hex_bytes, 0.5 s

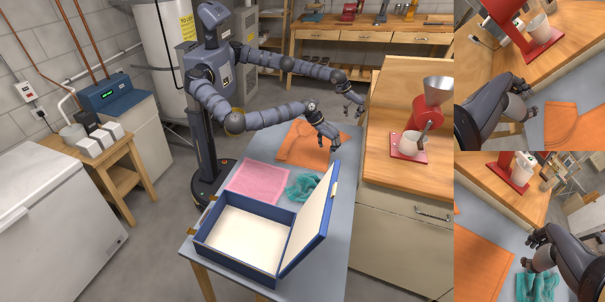R 398 707 833, 2 100 -1, 89 -2 -45, 29, tips 15 25 124, 21 69 126, 4 69 126, -13 69 121, -28 71 109. L 604 707 1072, 2 100 -1, -89 2 45, 29, tips 15 -25 124, 21 -69 125, 4 -69 125, -12 -69 122, -28 -71 109. Base. Camera 854, -6 64 77, 100 9 0

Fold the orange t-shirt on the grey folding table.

8067F79DC800800800B368008008008008008008008008008008008008008008007F78099E3800800800B20800800800800800800800800800800800800800800800800800800
